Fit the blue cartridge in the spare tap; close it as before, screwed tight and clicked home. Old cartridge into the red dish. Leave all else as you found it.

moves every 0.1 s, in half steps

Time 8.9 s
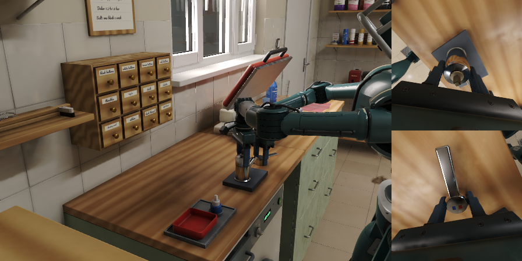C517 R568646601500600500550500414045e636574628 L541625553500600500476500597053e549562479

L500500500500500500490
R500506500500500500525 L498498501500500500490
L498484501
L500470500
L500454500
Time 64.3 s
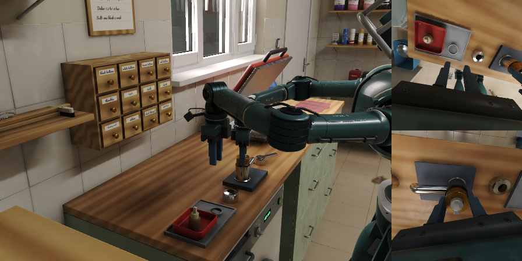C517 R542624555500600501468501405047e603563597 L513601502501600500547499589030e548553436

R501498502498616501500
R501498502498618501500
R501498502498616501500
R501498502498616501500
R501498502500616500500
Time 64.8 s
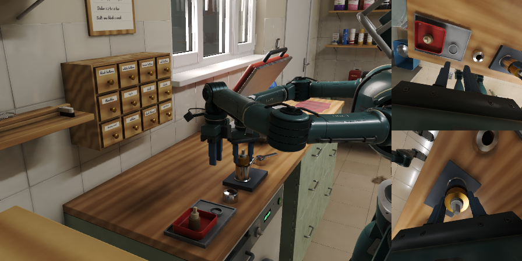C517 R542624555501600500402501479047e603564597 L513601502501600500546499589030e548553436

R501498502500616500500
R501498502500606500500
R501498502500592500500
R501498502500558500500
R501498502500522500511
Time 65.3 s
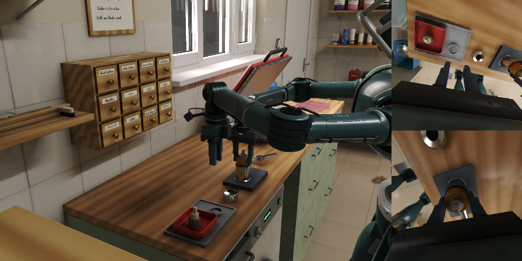C517 R542624555501600500418500557047e603565597 L513601502501600500546499589030e548553436

hold
R501500502
hold
hold
hold
hold
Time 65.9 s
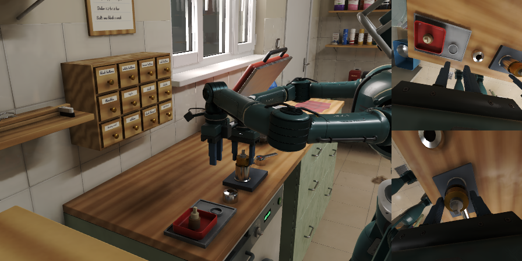C517 R542624555501600500420500561058e603565597 L513601502501600500546499589030e548553436

R500500500500464500500
R500500500500424500500
R499500498500400500500
R500500500500390500500
R500500500500384500500
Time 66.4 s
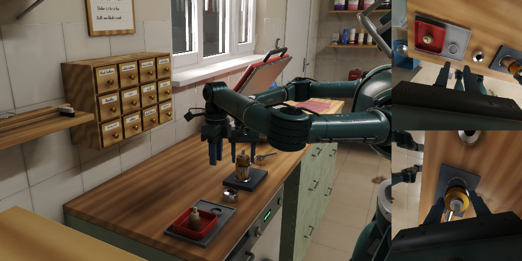C517 R542624555501600500401501490058e603564597 L513601502501600500546499589030e548553436

R500500500498382501500
R500500500498384501500
R500500500501384502500
R500500500501384502500
R500500500500384500500
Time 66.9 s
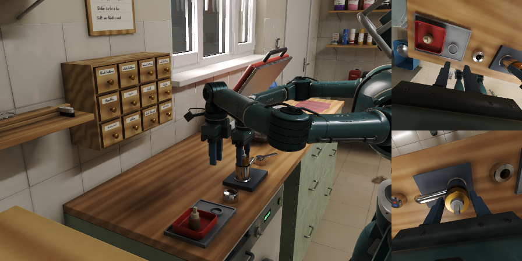C517 R542624555500600500459500409058e603564597 L513601502501600500546499589030e548553436

R500500500500384500500
R500500500500384500500
R500498500500382500500
R500498500500384500500
R500500500500384500500
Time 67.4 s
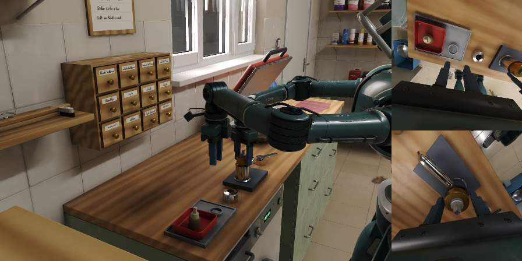C517 R542624555501600500558500419058e603563597 L513601502501600500546499589030e548553436

R500502500500384500500
R500500500500384500500
R500500500500384500500
R500500500498384501500
R500500500498386501500
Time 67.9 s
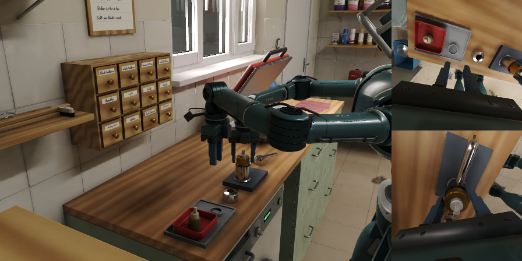C517 R542624555501600500600499499058e603563597 L513601502501600500546499589030e548553436

R500500500500392500500
R500500500500406500500
R500500500500444500500
R500500500500480500500
R500500500
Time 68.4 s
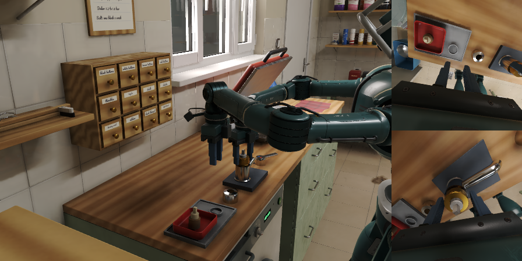C517 R542624555501600500580500560058e603563597 L513601502501600500546499589030e548553436

R500500500500500500460
R500500500500500500460
R500500500500500500460
R501500502500500500490
R501500502500506500490
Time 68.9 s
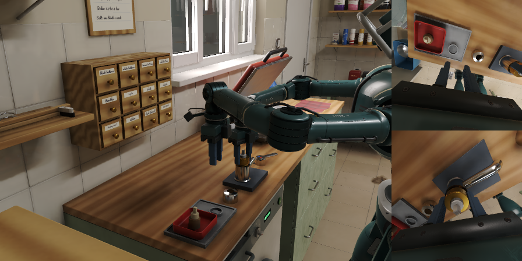C517 R542624555500600500580500560047e603563597 L513601502501600500546499589030e548553436

R501500502500538500490
R501500502500574500500
R501500502500600500500
R501500502500612500500
R501500502500616500500
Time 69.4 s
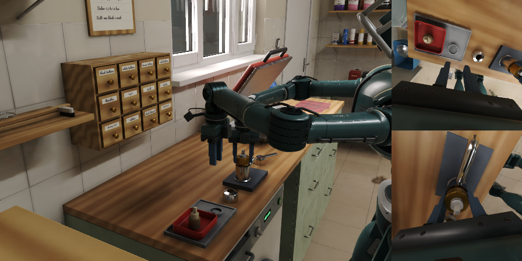C517 R542624555500600500599500488047e603563597 L513601502501600500546499589030e548553436

R501500502500616500500
R501500502499616498500
R501500502499618498500
R501500502499616498500
R501500502499616498500
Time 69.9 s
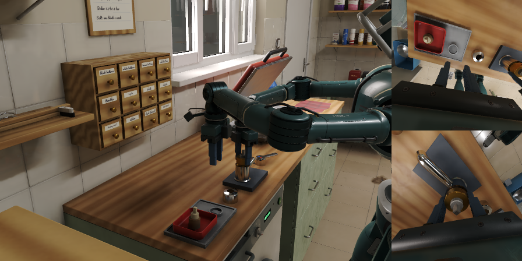C517 R542624555500600501541501409047e603563597 L513601502501600500546499589030e548553436

R501500502499616498500
R501500502497618499500e498492501
R501498502497618499500
R501498502497618499500
R501498502497618499500
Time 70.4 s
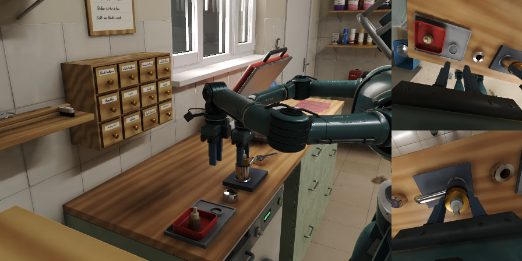C517 R542624555500600501441501419047e602562597 L513601502501600500546499589030e548553436

R501498502498616501500
R501498502498616501500
R501498502498618501500
R501498502498618501500
R501498502498616501500
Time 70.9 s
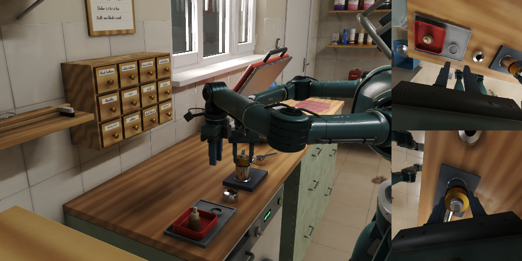C517 R542624555501600501401501511047e602563597 L513601502501600500546499589030e548553436

R501498502498608501500
R501498502498594501500
R501498502498558501500
R501498502498522501511
hold
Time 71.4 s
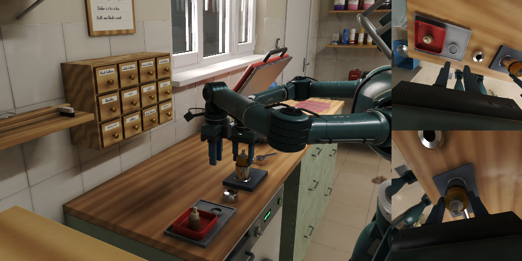C517 R542624555501600500421501561056e602563597 L513601502501600500547499589030e548553436

R500500500
hold
R499502498500500500500
hold
hold
R500500500500464500500
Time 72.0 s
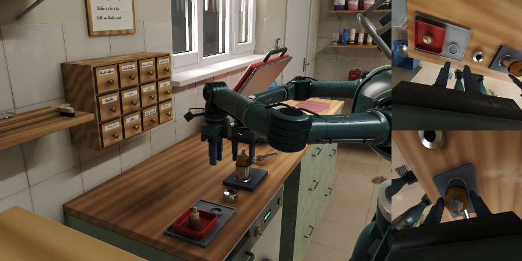C517 R542624555501600500421501561058e603564597 L513601502501600500546499589030e548553436

R500500500500426500500
R500500500501402502500
R500500500501392502500
R500500500500386500500
R500500500500388500500
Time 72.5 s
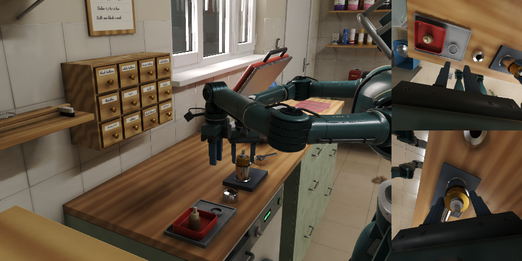C517 R542624555500600500402500481058e603563597 L513601502500600500546499589030e548553436

R500500500500388500500
R500500500500388500500
R500500500500386500500
R500500500500386500500
R500500500501386502500
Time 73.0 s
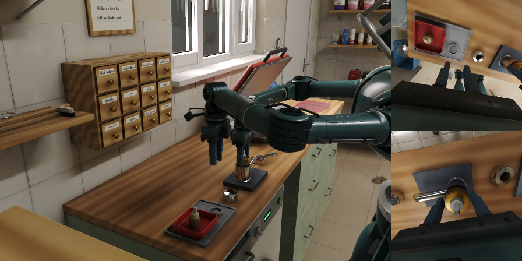C517 R542624555501600500464500407058e602563597 L513601502501600500546499589030e548553436

R500500500500388500500
R500500500500388500500
R500500500500386500500
R500500500498386501500
R500498500498386501500
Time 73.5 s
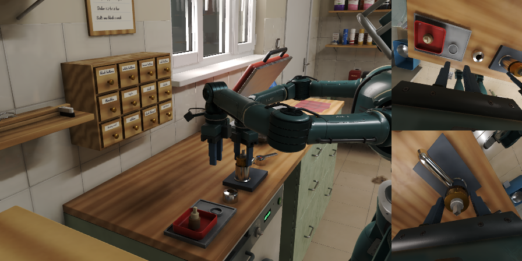C517 R542625555501600500561500421058e602563597 L513601502501600500546499589030e548553436

R500500500500388500500
R500500500501388502500
R500500500500386500500
R500500500500386500500
R500500500500386500500
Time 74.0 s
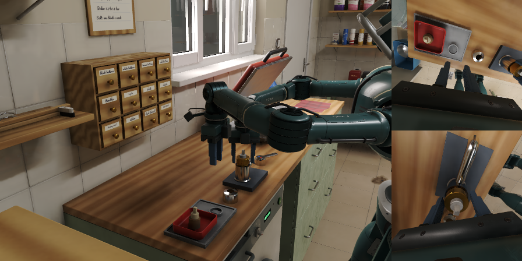C517 R542624555501600500600499510058e602563597 L513601502501600500546499589030e548553436

R500500500500386500500
R500500500500388500500
R500500500500390500500
R500500500500396500500
R500500500500410500500
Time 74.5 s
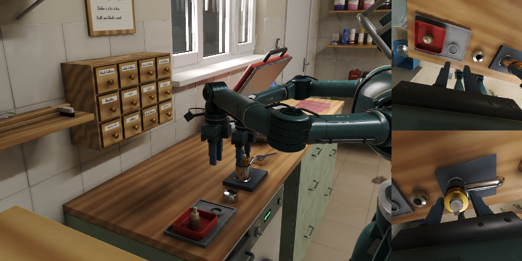C517 R542624555501600500554500584058e602562597 L513601502501600500546499589030e548553436

R500500500500444500500
hold
hold
R500500500500500500460
R500500500500500500460
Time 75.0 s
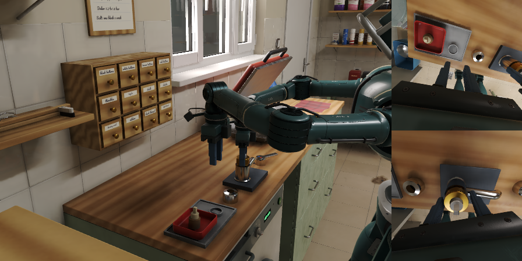C517 R542624555501600500523500597053e602562597 L513601502501600500546499589030e548553436

R500500500500500500460
R499500503500502500490
R499500503500508500490
R499500503500538500490
R499500503500572500500
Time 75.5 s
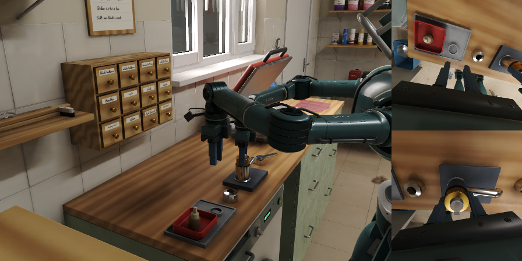C517 R542624555501600500527500596047e602562597 L513601502500600500546499589030e548553436

R499500503500598500500
R499500503500610500500
R499500503500616500500
R499500503500618500500
R501500502500618500500
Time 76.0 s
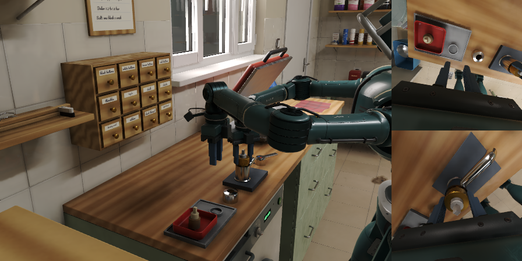C517 R542625555500600500596500528047e602563597 L513601502501600500546499589030e548553436

R501500502500618500500
R501498502500616500500
R501498502499616498500
R501498502499616498500
R501498502499616498500
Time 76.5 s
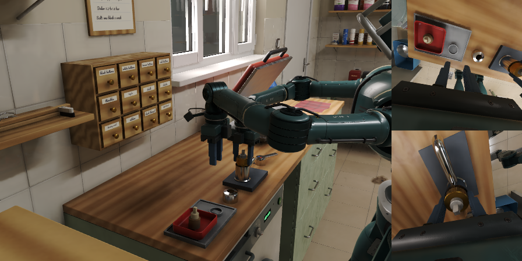C517 R542625555500600500573500432047e602563597 L513601502501600500546499589030e548553436

R501498502499618498500
R501498502499618498500
R503498501499616498500
R503498501497616499500
R503498501497616499500
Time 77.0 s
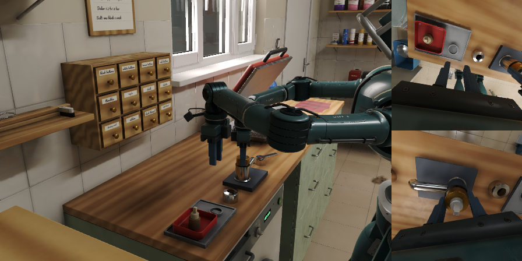C517 R541625555500600501478501403047e602564597 L513601502501600500546499589030e548553436

R503498501497614499500
R503498501497616499500
R503498501498614501500
R502498499498606501500
R502498499498594501500
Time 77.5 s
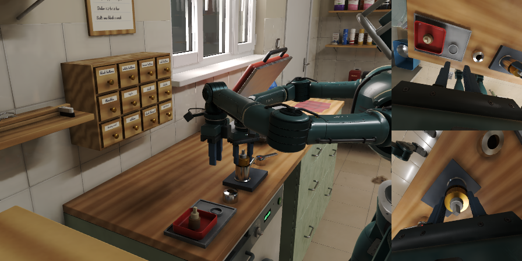C517 R542625555501600501406501467047e603564597 L513601502501600500546499589030e548553436

R500498500498574501500
R500498500498554501500
R500498500498544501500
R502498499500540500500
R502498499500528500500
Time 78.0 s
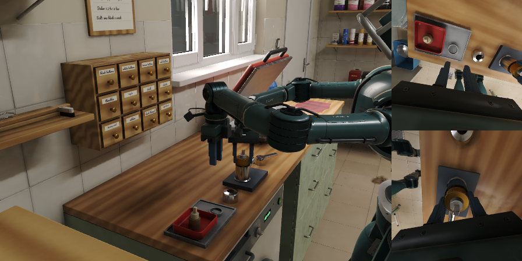C517 R542625555500600500401500512047e603565597 L513601502501600500547499589030e548553436

hold
hold
R500498500500506500515
hold
hold
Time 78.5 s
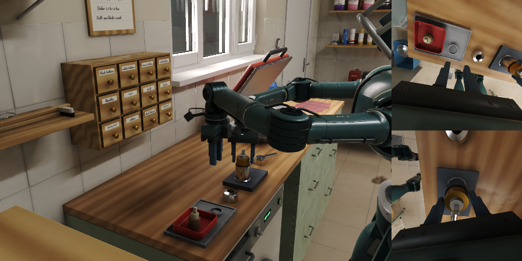C517 R542624555500600500402500521060e603565597 L513601502500600500546499589030e548553436

hold
R500496500500500500500
R500470500
R500438500500500500510 L502502504500500500540
R504410503 L513514520501502502540e496500511
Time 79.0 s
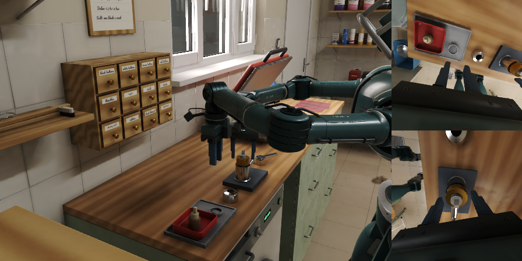C517 R542620555500600500402500521062e603562598 L513601502501600500546499589030e548553436

R508402512500494500500 L524530539501502502540e496504518
R521422537500464500500e521454532 L536542558500504500540
R535454561500432500500e537476555 L542550569
R543486579500412500500e548496568 L544556574500504500500
R546510582500406500500e551508566 L542562570500504500500
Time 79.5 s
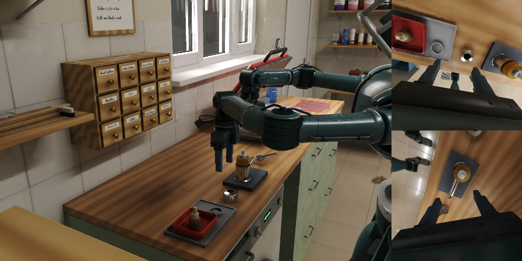C517 R548602566500600500402500481072e609553608 L522612516500600500549500587075e546556445

R544530578502404499500 L533574555500506500500
R541542576502404499500 L522582538
R540548574500404500500 L510578520
R542552573500404500500 L504568507
R541550571500404500500 L500540500
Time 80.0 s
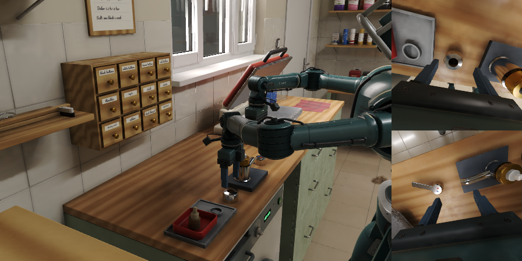C517 R559613586500600500451500413072e624559623 L527632525500600500551500586079e546566453

R538550570502406499500
R536558567502404499500 L500500500
R532566558500406500500
R521572537500412500500
R508568516500424500500e510520502
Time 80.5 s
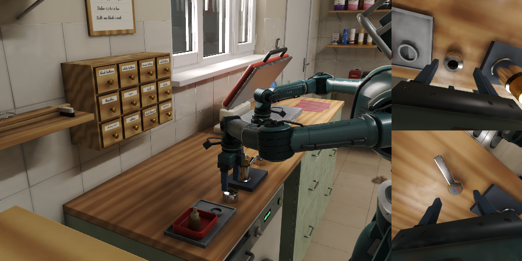C517 R568626601500600500524500403072e636566629 L527634525500600500551500586079e546567453

R502544504500454500500e499508498
Re500500500
hold
hold
hold
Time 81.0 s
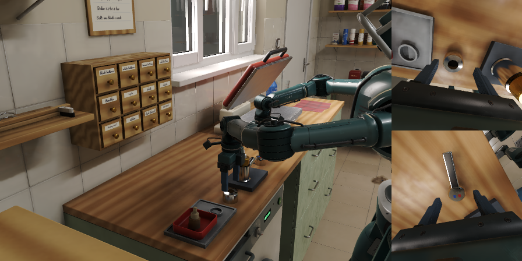C517 R568634602501600500550499413072e636567629 L527634525500600500551500586079e546566454

hold
R497526499501502502491 L500526491500500500491
R496552500501506502500 L498552483
R497562499 L499564485
R498550501 L497552495
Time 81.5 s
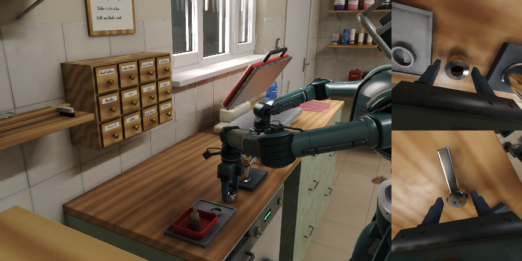C517 R568642602500600500548500412063e636570628 L527642523500600500551500586070e547570452

R502530499 L500532500
R500510500
hold
R500500500500500500460 L500498500500500500460
R500500500500500500460 L500500500498500501460
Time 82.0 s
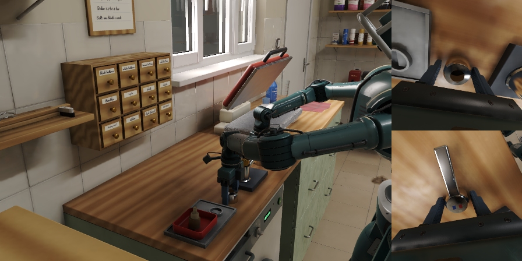C517 R568646601500600500548500412054e635572628 L527646523500600500551500586063e547572453

R500500500500500500460 L500500500500500500460
R500500500500500500460 L500500500500500500460
R500500500500500500490 L500500500500500500490
R500500500500500500490 L501500502500500500490
R500496500500500500490 L500494500500500500490
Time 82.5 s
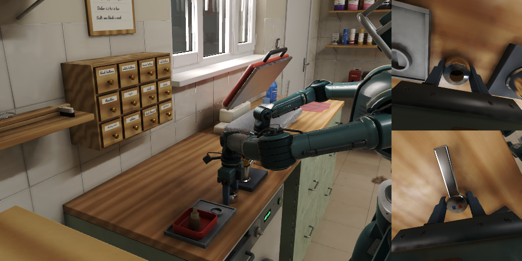C517 R568646601500600500548500412045e635572628 L527646523500600500551500586053e547572453

R500478500 L500470500
R500454500 L500438500
R502426499 L500412500
R502408499500498500500 L501398502
R503414501500484500500 L502394513
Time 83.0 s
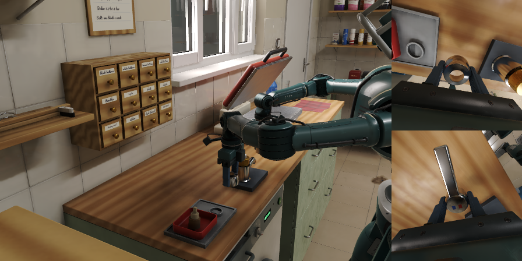C517 R568630601499600500549500413045e637567629 L527626523500600500551500586053e546565451

R504432503500470500500 L505396527
R506444504502464499500 L507406550
R507444505502462499500 L512418568
R509444509500462500500 L522430579
R513444512500462500500 L533444582
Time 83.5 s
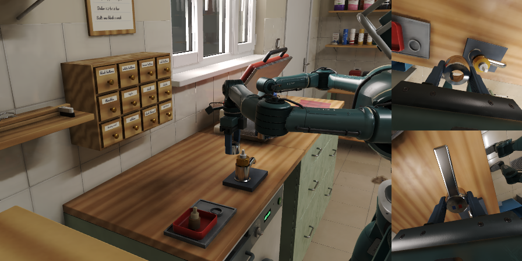C517 R570614603499600500575501434045e639560631 L530604539500600500551500586053e546554464

R515446512500462500500 L549468583
R515450512500464500500 L559492576
R508468507499478498500 L548520554
L529536530
L510530511
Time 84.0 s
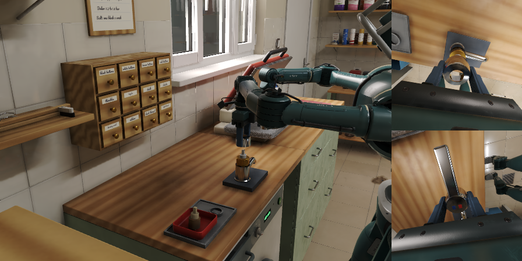C517 R572606605500600500587500450045e641556632 L541605553500600500551501586053e549554478

R500500500
hold
hold
L500522500
L501544502
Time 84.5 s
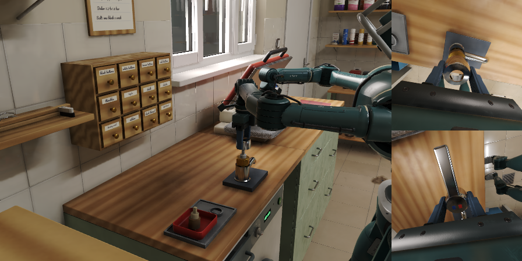C517 R572606605500600500587500450045e642556632 L541610553500600500551500586053e549555479

L503552501
L500544500
L500538500
L500532500
L500528500
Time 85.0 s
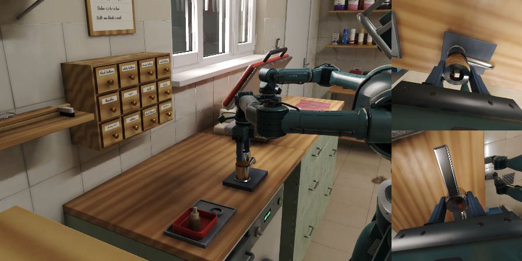C517 R572606605500600500587500450045e642556632 L541620553500600500551500586053e549561479

L500526500
L500516500
L500506500
hold
hold
L500506500
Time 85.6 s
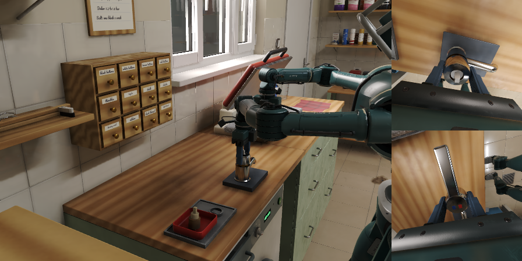C517 R572606605500600500587500450045e642556632 L541623553500600500551500586053e549562479

L500514500
L500518500
L502516499
L500520500
L500526500
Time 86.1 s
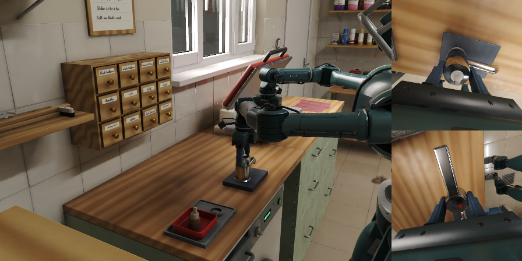C517 R572606605500600500587500450045e641556632 L541625553499600500551500586053e550563479

hold
L502524499501502497500
L502516499
L502508499
L502498499
L502492499
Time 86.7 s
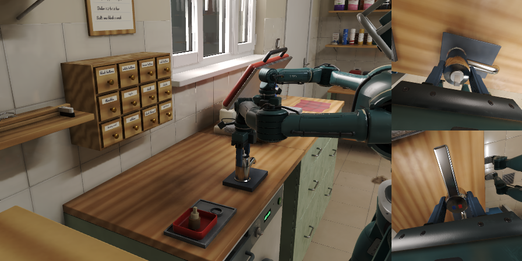C517 R572606605500600500587500450045e642556632 L541625553500600500552500586053e549563479

L502490499
hold
hold
L502490499501500497517
hold
hold
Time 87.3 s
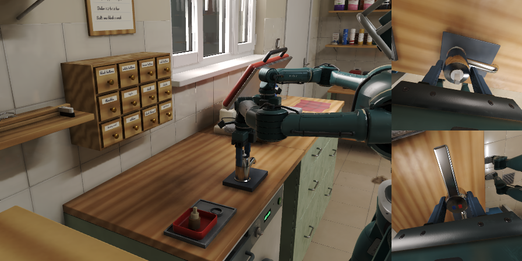C517 R572606605500600500587500450045e641556632 L541624553500600500552500586066e549563479

hold
L500484500
L500452500
L498418496
L495398491
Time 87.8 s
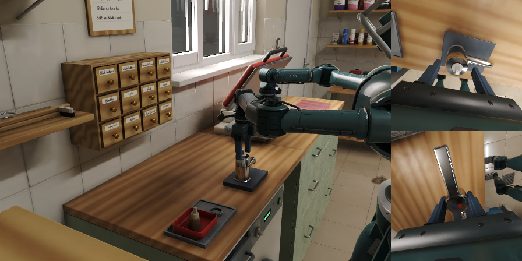C517 R572606605500600500587500450045e641556632 L541615553501600500552499586070e549559478

R490496485 L483408466
R471492461 L464444433
R453486434e437484469 L447476408
R440484416 L442492399
R436482409 L441498398498500501500e494494409
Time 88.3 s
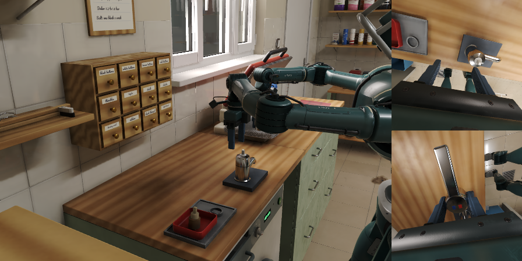C517 R564604593500600500587500450045e630554626 L531601536501600501552499586070e546552462

R434480406 L443500397
R436482405 L443502397
R439486403 L441502398500500500500
R446490402 L446500406
R453494398 L454500418
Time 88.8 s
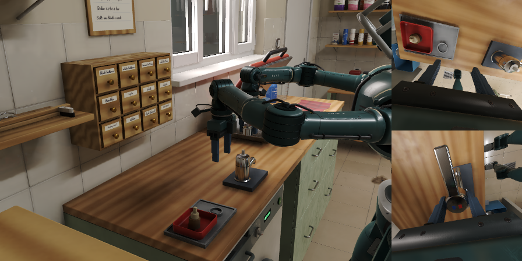C517 R547600568500600500587500450045e610551608 L517601510501600500552499586070e547553441

R465508410 L468500442
R480528438 L486500471
R489532470
R495518491
R498504496500500500500
